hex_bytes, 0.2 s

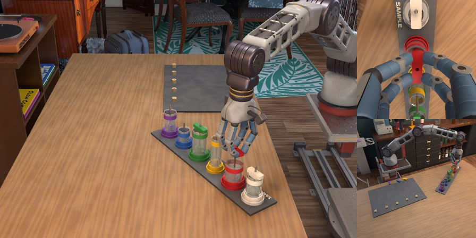R 160 647 1023, -1 100 0, -82 -1 -57, 10, tips 18 -11 147, 18 15 147, -18 14 146, -18 -13 147. Base. Camera 772, 1 48 88, 100 -1 0

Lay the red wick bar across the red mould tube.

7FF7E583A8028117D1FFF800800800800800800800800800800800800800800800
